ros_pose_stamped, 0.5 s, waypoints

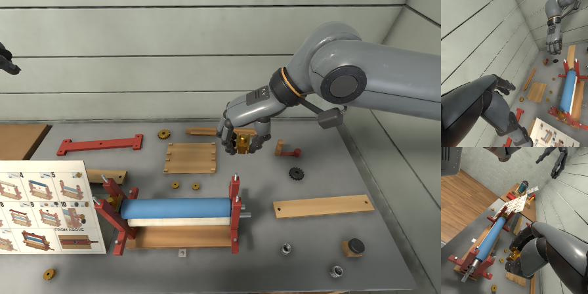R 404 -46 349, 0 2 -100, 8 100 2, 22, tips 17 26 124, 25 65 125, 6 65 124, -14 64 121. L 371 347 525, 0 0 -100, -82 57 -1, 96, tips 17 13 122, 29 -106 123, 6 -107 125, -18 -107 121. Base. Head 0 50. Camera 127 -2 685, 64 0 -77, 0 -100 0
right_pose: {position: {x: 0.4044, y: -0.0458, z: 0.3495}, orientation: {x: -0.042, y: -0.999, z: -0.009, w: 0.003}}
right_gripper: {position: 0.0224}
right_thumb: {thumb_x: 0.0167, thumb_y: 0.0263, thumb_z: 0.1236}
right_index: {index_x: 0.0252, index_y: 0.0653, index_z: 0.1250}
right_middle: {middle_x: 0.0056, middle_y: 0.0651, middle_z: 0.1239}
right_ring: {ring_x: -0.0141, ring_y: 0.0643, ring_z: 0.1214}
left_pose: {position: {x: 0.3712, y: 0.3468, z: 0.5246}, orientation: {x: -0.463, y: 0.886, z: -0.003, w: 0.001}}
left_gripper: {position: 0.0960}
left_thumb: {thumb_x: 0.0169, thumb_y: 0.0127, thumb_z: 0.1220}
left_index: {index_x: 0.0291, index_y: -0.1060, index_z: 0.1235}
left_middle: {middle_x: 0.0056, middle_y: -0.1069, middle_z: 0.1246}
left_ring: {ring_x: -0.0180, ring_y: -0.1070, ring_z: 0.1210}
base: {forward: 0.0000, left: 0.0000, turn_left: 0.000}
head: {pan: -0.002, tilt: 0.881}

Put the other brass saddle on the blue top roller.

right_pose: {position: {x: 0.4044, y: -0.0436, z: 0.3495}, orientation: {x: -0.038, y: -0.999, z: -0.009, w: -0.001}}
right_gripper: {position: 0.0079}
right_thumb: {thumb_x: 0.0187, thumb_y: 0.0500, thumb_z: 0.1158}
right_index: {index_x: 0.0242, index_y: 0.0516, index_z: 0.1208}
right_middle: {middle_x: 0.0056, middle_y: 0.0594, middle_z: 0.1221}
right_ring: {ring_x: -0.0141, ring_y: 0.0611, ring_z: 0.1203}
left_pose: {position: {x: 0.3700, y: 0.3491, z: 0.5245}, orientation: {x: -0.463, y: 0.886, z: -0.005, w: 0.002}}
base: {forward: -0.0554, left: -0.0001, turn_left: 0.004}
